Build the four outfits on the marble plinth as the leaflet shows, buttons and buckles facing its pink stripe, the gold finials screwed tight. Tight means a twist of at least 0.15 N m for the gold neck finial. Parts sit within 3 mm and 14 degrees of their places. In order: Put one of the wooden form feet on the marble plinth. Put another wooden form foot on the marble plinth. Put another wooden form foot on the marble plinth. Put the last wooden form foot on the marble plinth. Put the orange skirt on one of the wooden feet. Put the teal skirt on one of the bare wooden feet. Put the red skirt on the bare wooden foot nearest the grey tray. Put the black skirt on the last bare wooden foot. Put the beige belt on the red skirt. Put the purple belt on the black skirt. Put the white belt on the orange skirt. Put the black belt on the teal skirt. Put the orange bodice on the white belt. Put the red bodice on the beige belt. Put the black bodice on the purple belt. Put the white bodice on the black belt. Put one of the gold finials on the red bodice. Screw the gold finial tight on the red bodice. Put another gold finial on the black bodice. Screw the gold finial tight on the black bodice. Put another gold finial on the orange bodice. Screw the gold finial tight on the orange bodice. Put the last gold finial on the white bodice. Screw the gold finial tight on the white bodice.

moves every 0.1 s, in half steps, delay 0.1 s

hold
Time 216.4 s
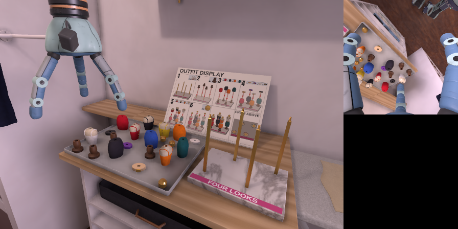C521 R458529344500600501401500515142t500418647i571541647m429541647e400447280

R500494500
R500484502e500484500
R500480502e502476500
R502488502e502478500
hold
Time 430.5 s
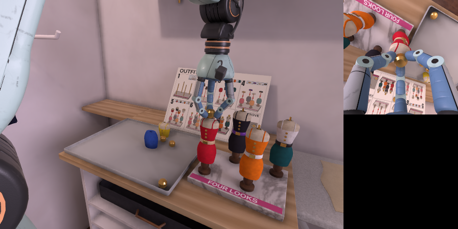C521 R529544373501600500424501565019t500482647i516508646m485508646e467451319

R500500502500612500500
R500500502500612498500
R500498504500610498500
R500498504500610500500
R500500502500610500500
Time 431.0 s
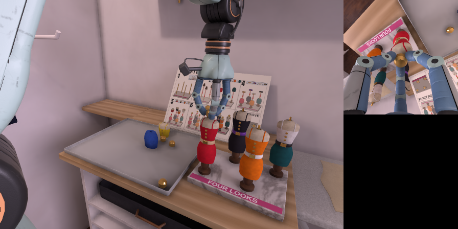C521 R529544373501600499517501599019t500482647i516508646m485508646e467451320

R500500502500612498500
R500498502500610498500
R502498502500608498500
R502500502500610498500
R502500502500610498500
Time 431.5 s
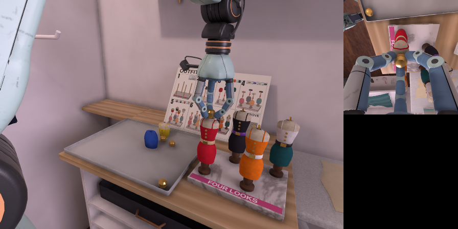C521 R529544373500600499594500535019t500482647i516508646m485508646e467451320

R502498502500610498500
R502498502500610498500
R500500502500610498500
R500500500500610498500
R502498500500610498500
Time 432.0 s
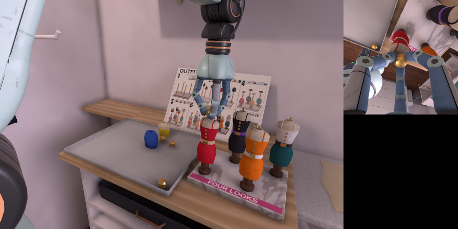C521 R529544373500600499578500437019t500483647i515509646m485508646e467451320

R500498500500610498500
R500500500500610498500
R500500500500610498500
R500498500498610498500
R500498500498602500500
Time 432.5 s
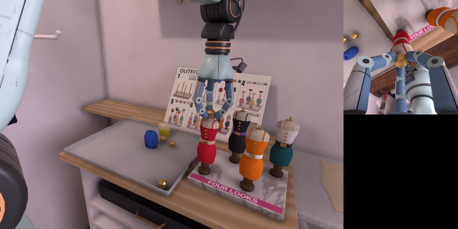C521 R529544373500600500485500401019t500483647i516509646m485508646e467450319

R500500500500562500500
R500500500500522500500
Rt500512495i486492493m513491493
Rt500510495i489493494m511493494
Rt500507497i491495496m508494496
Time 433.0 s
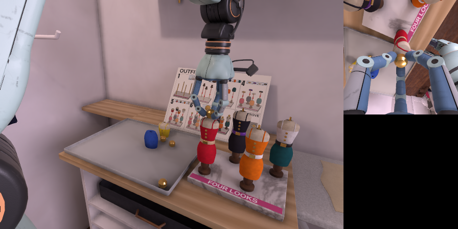C521 R529544373500600500440500420019t500483647i516509647m485508646e467451319

Rt500503499i497498499m503498499
Rt500499500i501500500m499501500
Rt500497500i502501500m497502500
Rt500495500i504502500m496502500
Rt500494499i504503499m495503499
Rt500496500i503502500m497502500
Rt500499500i501501500
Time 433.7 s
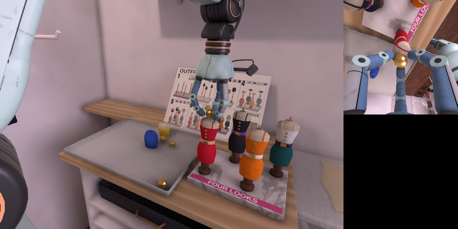C521 R529544373500600499440500420031t500476647i520512647m480511646e467451319

R500500500500492500500t500498500i502501500m498501500
R500498500500454500500
R500498498500412500500
R500500498500394500500
R500500500500390502500
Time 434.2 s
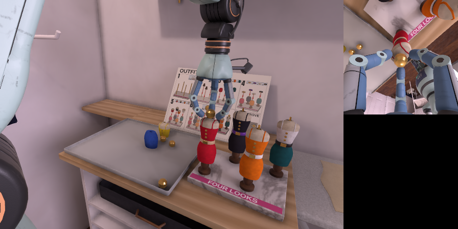C521 R529543373500600499481499402036t500474647i522513647m478513646e467451319

R500500500500392502500
R502500500502392502500
R502498500502392502500
R502498500500392500500
R500500500500390500500
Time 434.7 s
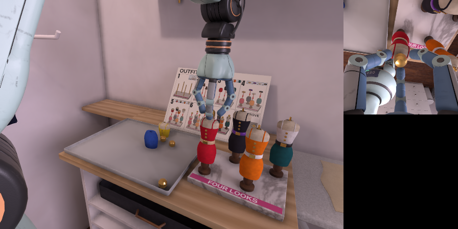C521 R529543373500600500574500433036t500474647i523513647m478513646e467451319

R500500502500390502500
R500500502500390502500
R500500502500392502500
R500500500500390502500
R500500500500390500500
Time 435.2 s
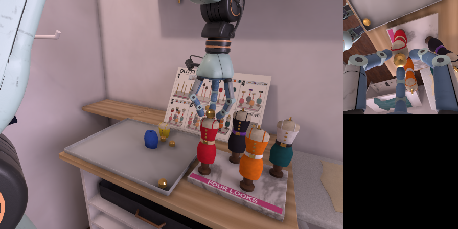C521 R529543373500600500595500530036t500474647i523513647m478513646e467451319

R500500502500390500500
R498500502500392502500
R498500500500390502500
R500500500500390502500
R500500500500390502500
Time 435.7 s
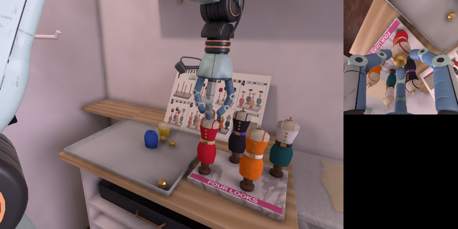C521 R529543373500600500522500597036t500474647i523513647m478513646e467451319

R498502500500390500500
R498500500500392500500
R498500500500390502500
R500500500500390502500
R500500498500390500500
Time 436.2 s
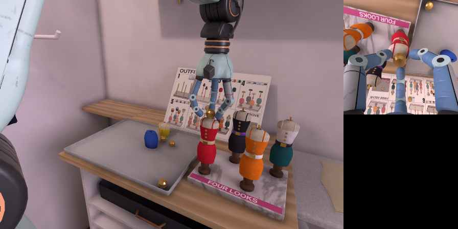C521 R529543373500600500427500569036t500474647i523513647m478513646e467451319

R500500498500390500500t500504499i495497499m505498499
R498500500500390502500t500502500i498499500m502499500
R500500500500390502500t500505498i494497498m505497498
R500500498500400500500t500499500i501500500m499500500
R500500498500438500500t500499501m499501501
